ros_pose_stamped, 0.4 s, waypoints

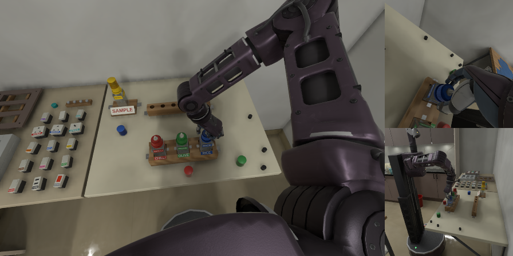R 386 -169 142, 9 20 -98, -41 -89 -21, 44, tips 12 11 104, 20 68 106, 5 67 105, -8 34 56, -18 33 50. Base. Head -19 58. Camera 117 -25 652, 51 -17 -84, -32 -95 0
pose: {position: {x: 0.3859, y: -0.1693, z: 0.1417}, orientation: {x: -0.971, y: 0.212, z: -0.021, w: 0.105}}
gripper: {position: 0.0437}
thumb: {thumb_x: 0.0124, thumb_y: 0.0111, thumb_z: 0.1045}
index: {index_x: 0.0202, index_y: 0.0676, index_z: 0.1056}
middle: {middle_x: 0.0054, middle_y: 0.0674, middle_z: 0.1051}
ring: {ring_x: -0.0083, ring_y: 0.0339, ring_z: 0.0555}
little: {little_x: -0.0180, little_y: 0.0327, little_z: 0.0502}
base: {forward: 0.0000, left: 0.0000, turn_left: 0.000}
head: {pan: -0.325, tilt: 1.004}

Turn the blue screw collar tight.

pose: {position: {x: 0.3850, y: -0.1682, z: 0.1413}, orientation: {x: -0.971, y: 0.215, z: -0.021, w: 0.105}}
gripper: {position: 0.0378}
thumb: {thumb_x: 0.0124, thumb_y: 0.0161, thumb_z: 0.1045}
index: {index_x: 0.0202, index_y: 0.0626, index_z: 0.1056}
middle: {middle_x: 0.0054, middle_y: 0.0624, middle_z: 0.1050}
ring: {ring_x: -0.0083, ring_y: 0.0340, ring_z: 0.0558}
little: {little_x: -0.0179, little_y: 0.0328, little_z: 0.0503}
base: {forward: -0.0003, left: 0.0007, turn_left: 0.000}
head: {pan: -0.323, tilt: 1.005}
